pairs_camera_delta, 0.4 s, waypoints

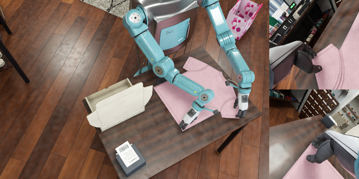R 297 199 1404, 1 52 85, -80 51 -30, 40, tips 15 20 124, 21 74 125, 4 74 125. L 592 126 1440, 3 53 85, -7 -85 53, 40, tips 15 -19 125, 21 -74 125, 4 -74 125. Base. Camera 1334, -2 -52 -86

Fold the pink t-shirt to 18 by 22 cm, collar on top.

R: position x=-1 y=+3 z=+5 rotation rx=+0.1 ry=+0.1 rz=+0.0 grip=+1 index index_x=+0 index_y=+0 index_z=+1 middle middle_x=+0 middle_y=+0 middle_z=+0 | L: position x=+0 y=+3 z=+6 rotation rx=+0.0 ry=+0.3 rz=+0.4 grip=-1 thumb thumb_x=+0 thumb_y=+0 thumb_z=+0 index index_x=+0 index_y=+0 index_z=+0 middle middle_x=+0 middle_y=+1 middle_z=+0
